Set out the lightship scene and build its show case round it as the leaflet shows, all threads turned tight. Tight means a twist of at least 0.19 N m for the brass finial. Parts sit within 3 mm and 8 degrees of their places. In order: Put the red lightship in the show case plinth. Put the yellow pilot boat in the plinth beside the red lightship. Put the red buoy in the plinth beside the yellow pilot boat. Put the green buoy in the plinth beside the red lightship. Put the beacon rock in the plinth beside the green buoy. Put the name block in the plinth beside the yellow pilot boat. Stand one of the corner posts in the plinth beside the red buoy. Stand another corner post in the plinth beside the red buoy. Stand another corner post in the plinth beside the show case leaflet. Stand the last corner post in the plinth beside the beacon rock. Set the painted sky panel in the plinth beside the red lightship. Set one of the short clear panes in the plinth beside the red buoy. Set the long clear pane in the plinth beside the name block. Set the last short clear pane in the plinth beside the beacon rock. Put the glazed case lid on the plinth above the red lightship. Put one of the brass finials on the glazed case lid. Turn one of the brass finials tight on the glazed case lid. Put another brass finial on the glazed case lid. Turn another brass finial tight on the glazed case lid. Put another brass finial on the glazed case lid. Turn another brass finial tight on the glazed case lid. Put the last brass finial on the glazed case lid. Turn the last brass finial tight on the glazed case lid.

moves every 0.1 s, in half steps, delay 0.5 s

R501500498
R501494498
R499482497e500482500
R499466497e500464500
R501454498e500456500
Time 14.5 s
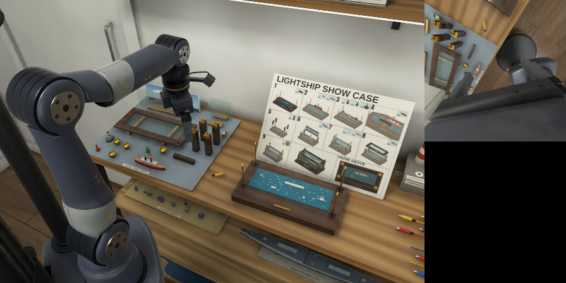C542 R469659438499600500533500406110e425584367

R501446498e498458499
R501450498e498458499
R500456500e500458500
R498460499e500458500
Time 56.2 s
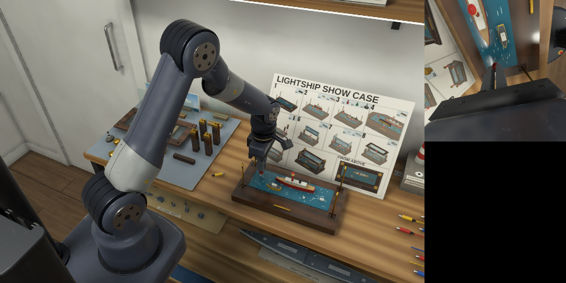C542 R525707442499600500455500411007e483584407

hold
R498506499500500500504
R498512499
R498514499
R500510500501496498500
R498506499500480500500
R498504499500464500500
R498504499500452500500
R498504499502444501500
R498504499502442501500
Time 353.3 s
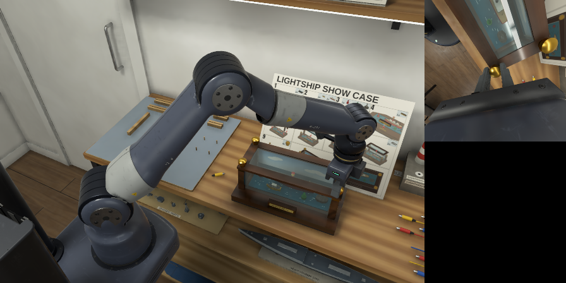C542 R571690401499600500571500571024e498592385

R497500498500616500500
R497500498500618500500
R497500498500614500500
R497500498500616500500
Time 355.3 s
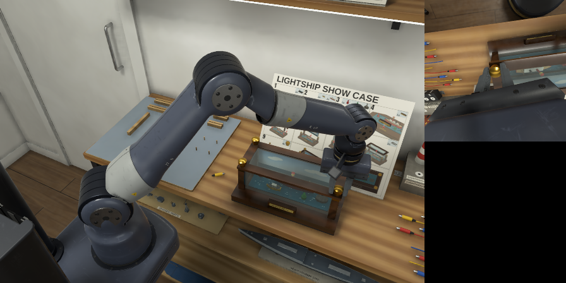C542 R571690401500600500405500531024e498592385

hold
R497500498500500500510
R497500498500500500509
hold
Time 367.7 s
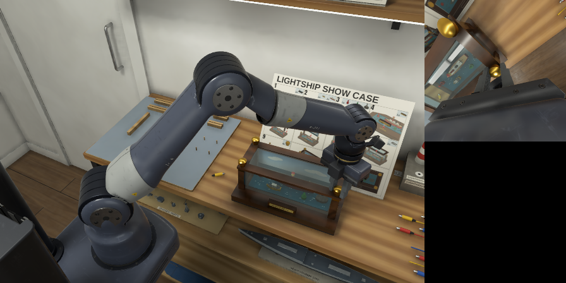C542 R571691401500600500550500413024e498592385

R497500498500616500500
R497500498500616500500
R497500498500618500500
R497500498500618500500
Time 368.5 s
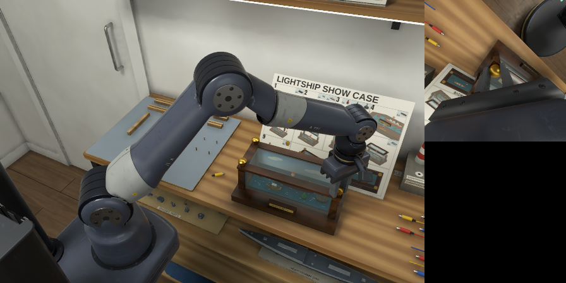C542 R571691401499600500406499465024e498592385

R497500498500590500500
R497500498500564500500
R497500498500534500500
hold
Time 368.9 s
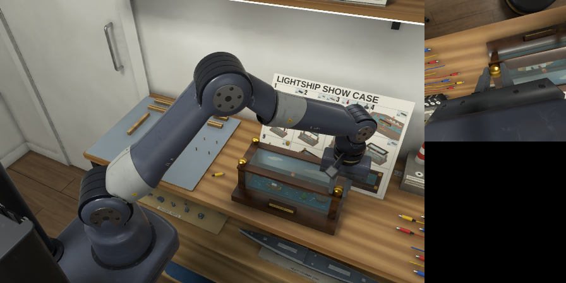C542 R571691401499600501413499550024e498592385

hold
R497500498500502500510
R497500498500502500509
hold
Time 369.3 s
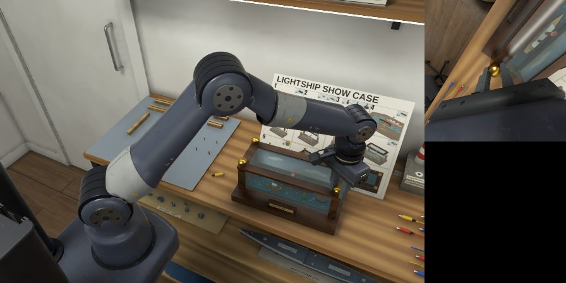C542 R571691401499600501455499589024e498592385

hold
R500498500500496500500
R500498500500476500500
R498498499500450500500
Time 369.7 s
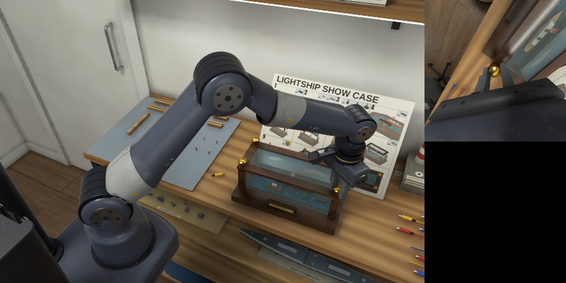C542 R571691401499600501457499590030e498592385

R497498501500420500500
R497500501500396500500
R498500499500388500500
R498498499500384500500
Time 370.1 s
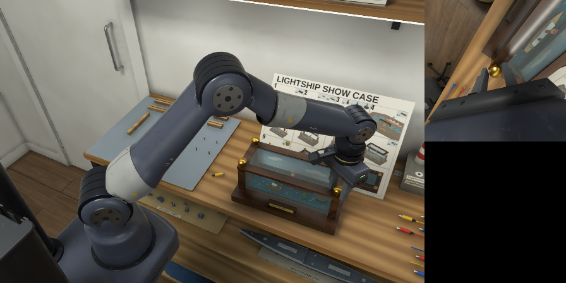C542 R571691400499600501453499589033e498592385

R498498499500386500500
R498498499500386500500
R498498499500386500500
R498498499500386500500
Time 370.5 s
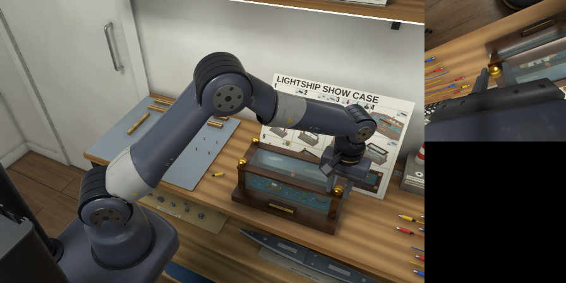C542 R571691401499600500409499542033e498592385

R498500499500386500500
R498500499502384501500
R498498499502384501500
R500498500500386500500
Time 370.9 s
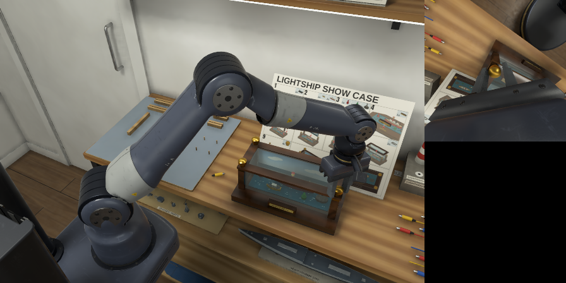C542 R571691400499600500409499458033e498592385

R499498502500386500500
R497500501500386500500
R498500499500386500500
R498498499500386500500
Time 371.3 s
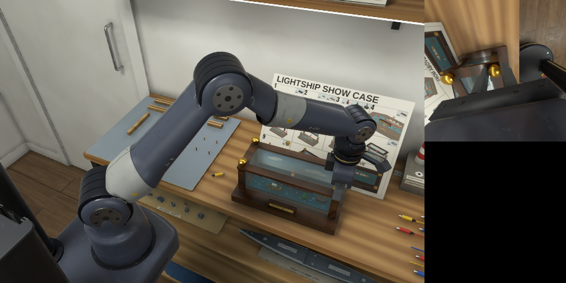C542 R571691400499600501474500403033e498592385

R498498499500388500500
R498498499500386500500
R498498499500386500500
R497498501500386500500
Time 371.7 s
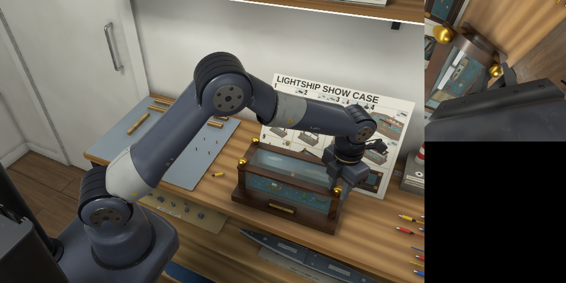C542 R571691401499600500548501412033e498592385

R497498501500384500500
R498500499500384500500
R498500499500386500500
R498498499500390500500
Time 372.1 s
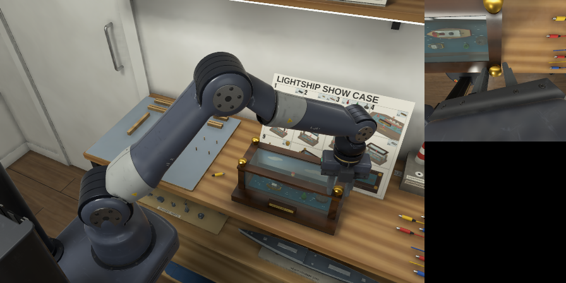C542 R571691400499600500600501491033e498592385

R498498499500412500500
R498498499500440500467
R498500499502470501500
R500498500503490499500
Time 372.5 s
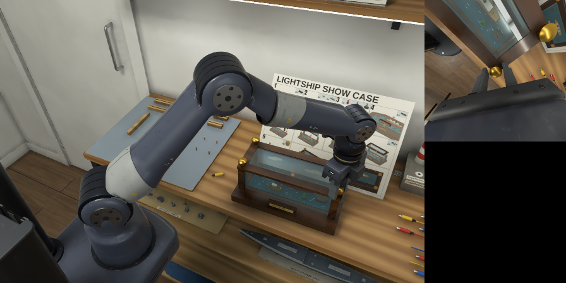C542 R571691400499600500571501571033e498592385

hold
R499498497498504499500
R499498497498526499500
R498498499500554500500
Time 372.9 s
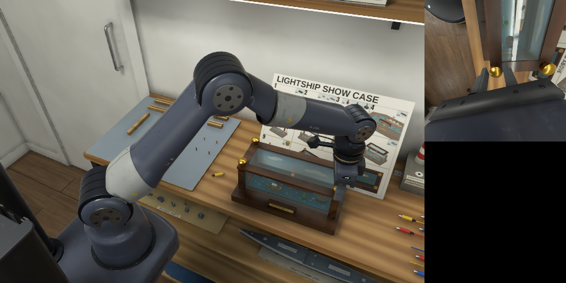C542 R571691400499600500520500598029e498592385

R499498497500582500500
R499498497500604500500
R499500497500614500500
R498500496500616500500
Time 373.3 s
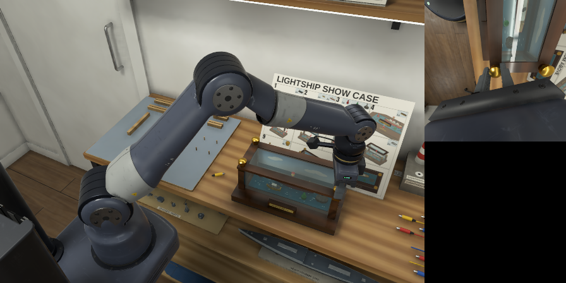C542 R571691401499600500522500598024e498592385

R498500496500616500500
R498500496500616500500
R498500496500616500500
R498500496500618500500
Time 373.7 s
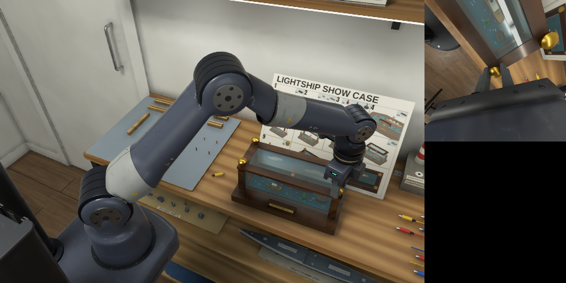C542 R571691401499600501577500564024e498592385

R496500495500616500500
R496500495500616500500
R495500497499616502500
R495500497499618502500
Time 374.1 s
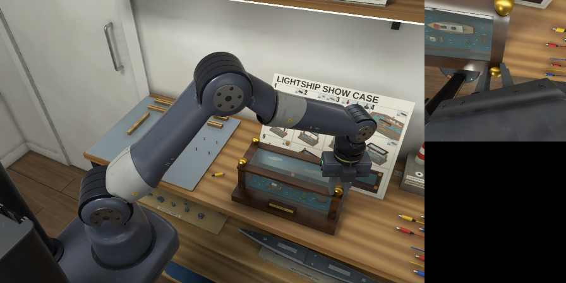C542 R571691401499600501598501482024e498592385

R495500497499618502500
R495500497500616500500
R495500497500616500500
R495500497499616502500
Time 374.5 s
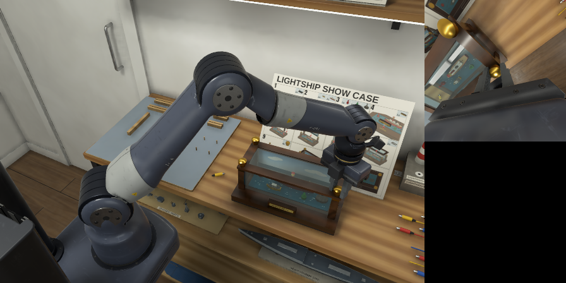C542 R571691401500600501559501419024e498592385

R494500499500616500500
R496500500500616500500
R496500500502616501500
R496500500502614501500
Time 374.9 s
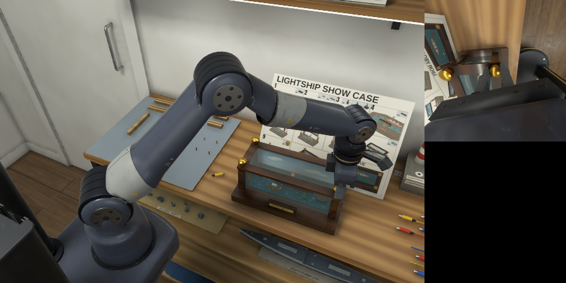C542 R572691401500600500465500406024e498592385

R496500500500614500500
R496500500500616500500
R497500501500616500500
R498500499500612500500
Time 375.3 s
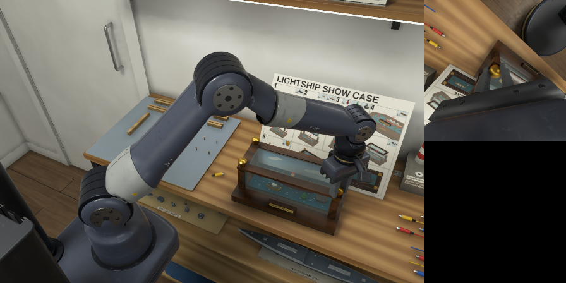C542 R571691400500600500405500467024e498592385

R498500499500588500500
R498500499500562500500
R498500499500532500500
hold
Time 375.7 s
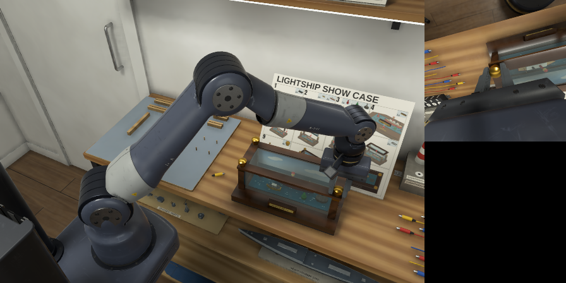C542 R571691400500600501414500552024e498592385

hold
R498500499500500500510
R498500499500500500509
hold
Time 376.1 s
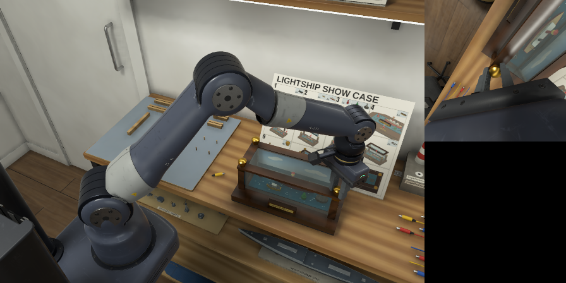C542 R571691401500600500457500590024e498592385

hold
R498498499500496500500
R498498499500474500500
R498498499500448500500
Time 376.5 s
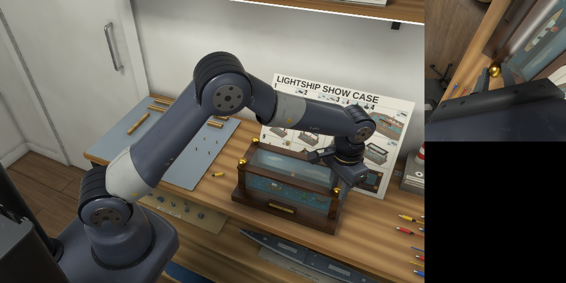C542 R571691401500600500459500591029e498592385

R497498501500418500500
R499498502500396500500
R500498500500386500500
R498500499500382500500
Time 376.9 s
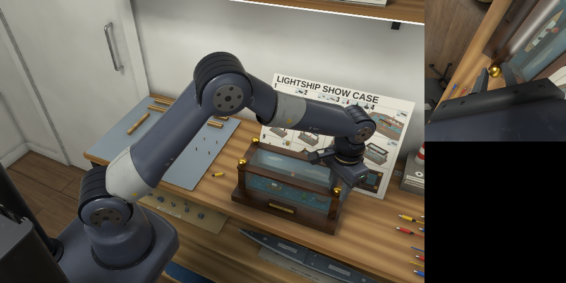C542 R571691400500600500455500590033e498592385

R498500499500382500500
R498498499500386500500
R498498499500386500500
R498498499500386500500
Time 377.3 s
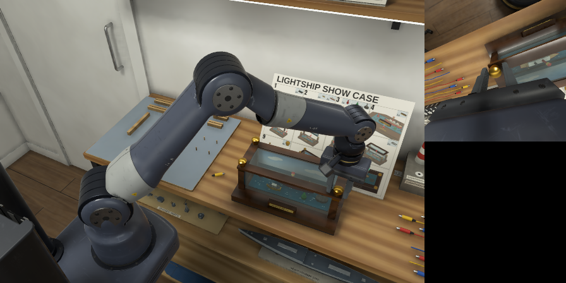C542 R571691401500600500410500544033e498592385

R498498499500384500500
R498498499500384500500
R497500501499384502500
R497500501499384502500
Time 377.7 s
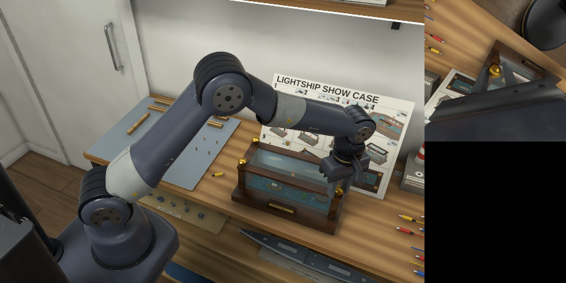C542 R571691400500600500410500457033e498592385

R498498499500384500500
R498498499500386500500
R498498499500386500500
R500500500500384500500
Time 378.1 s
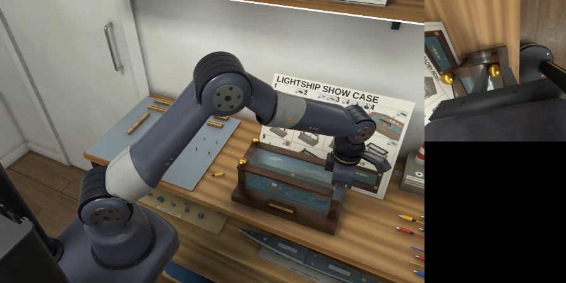C542 R571691400500600500475500403033e498592385

R498498499500384500500
R498498499500390500500
R498498499500410500500
R498500499500438500467
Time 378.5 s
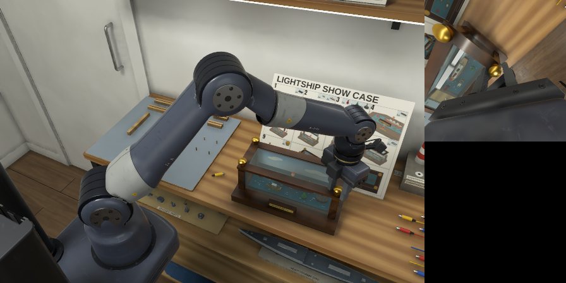C542 R571691400499600500559500419033e498592385

R497500501500468500500
hold
hold
R497498501500504500500
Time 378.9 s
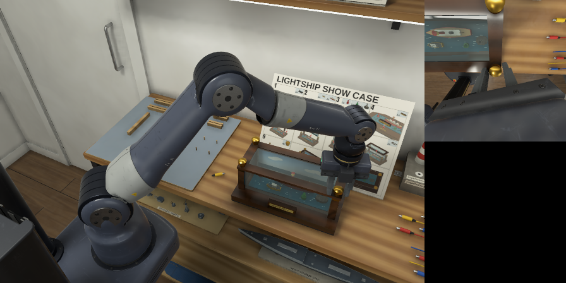C542 R571691400500600500598501482033e498592385

R497498501500522500500
R497498501500544500500
R497498501500572500500
R497498501500594500500
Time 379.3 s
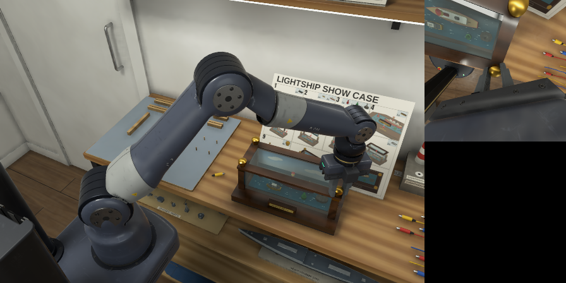C542 R571691400500600500599500512024e498592385

R497498501500606500500
R497498501500606500500
R497498501500606500500
R498498499500608500500
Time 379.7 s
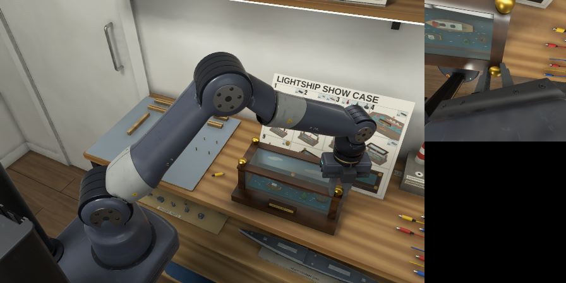C542 R571691400500600500600500495024e498592385

R498498499500606500500
R498498499500606500500
R498498499500606500500
R499498497500606500500
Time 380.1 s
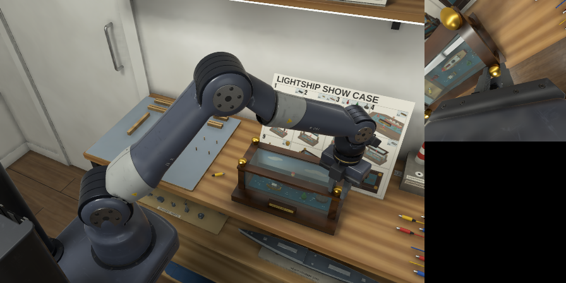C542 R571691400499600500562501421024e498592385

R499498497500606500500
R499498497500602500500
R499498497498580499500
R498498496498556499500
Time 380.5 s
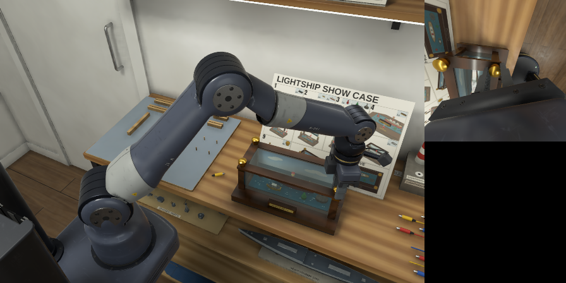C542 R571691401499600500486500401024e498592385

R498498496500530500500
R498498496500510500500
hold
hold
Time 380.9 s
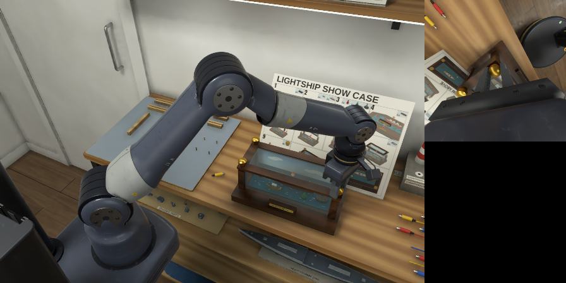C542 R571691401499600501421500438024e498592385

R498498496500522500500
R498498496500540500500
R498498496500530500500
R498498496500512500500
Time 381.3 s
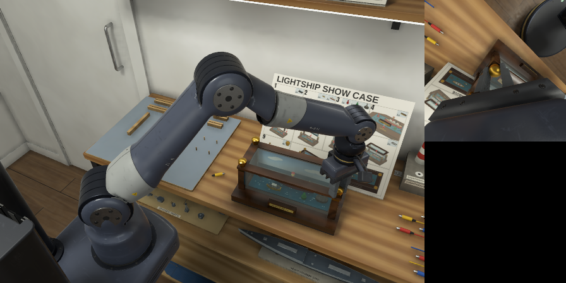C542 R571691401499600501411500454024e498592385

hold
hold
R498498496498502499510
hold
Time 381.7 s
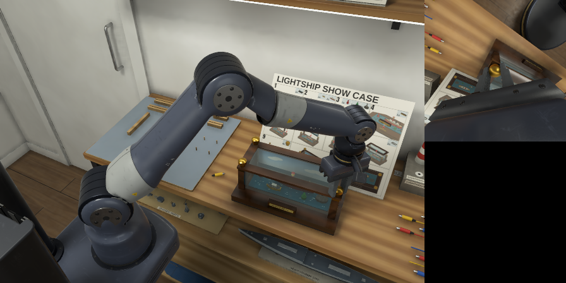C542 R571691401499600501405500470024e498592385

R498498496500500500500
hold
R498490499
R498474499
